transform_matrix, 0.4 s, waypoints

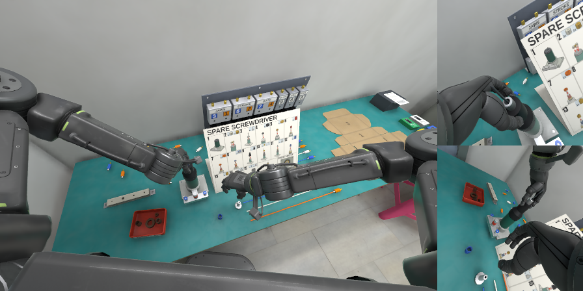R 343 -28 165, 0 0 -100, 50 87 0, 31, tips 13 18 105, 20 61 105, 5 61 105, -8 34 56, -18 33 50. L 425 142 192, 7 -22 -97, -91 -40 3, 34, tips 13 -13 105, 20 -60 106, 5 -61 106, -8 -34 55, -18 -33 50. Base. Head 4 52. Camera 129 5 701, 61 5 -79, 8 -100 0
right matrix: -0.867 0.498 0.000 0.343 0.498 0.867 0.000 -0.028 0.000 0.000 -1.000 0.165; gripper: 0.031; thumb: 0.013 0.018 0.105; index: 0.020 0.061 0.105; middle: 0.005 0.061 0.105; ring: -0.008 0.034 0.056; little: -0.018 0.033 0.050
left matrix: 0.398 -0.915 0.068 0.425 -0.888 -0.403 -0.221 0.142 0.229 0.027 -0.973 0.192; gripper: 0.034; thumb: 0.013 -0.013 0.105; index: 0.020 -0.060 0.106; middle: 0.005 -0.061 0.106; ring: -0.008 -0.034 0.055; little: -0.018 -0.033 0.050
base: 0.000 0.000 0.000
head: 0.076 0.908

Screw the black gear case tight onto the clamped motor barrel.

right matrix: -0.867 0.498 0.000 0.343 0.498 0.867 -0.001 -0.027 -0.001 -0.001 -1.000 0.166
left matrix: -0.537 -0.829 -0.155 0.424 -0.810 0.558 -0.180 0.143 0.236 0.029 -0.971 0.192; gripper: 0.017; thumb: 0.013 -0.028 0.102; index: 0.019 -0.051 0.103; middle: 0.005 -0.055 0.103; ring: -0.008 -0.034 0.053; little: -0.017 -0.033 0.048
head: 0.077 0.907
